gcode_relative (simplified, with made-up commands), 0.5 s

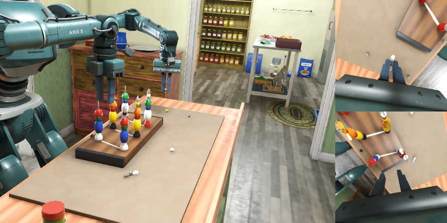R 439 -153 213, 0 0 -100, 95 -30 0, 33. L 500 276 147, 1 0 -100, -97 -24 -1, 10. Base. Camera 877 -997 508, -26 91 -33, 95 29 6

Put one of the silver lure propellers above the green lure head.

T1 G91 G1 X70.4 Y-60.2 Z-56.8 A0.0 B0.3 C-17.7 S33.2
T2 G91 G1 X-55.2 Y-78.1 Z55.9 A-0.1 B-0.2 C-9.0 S0.3
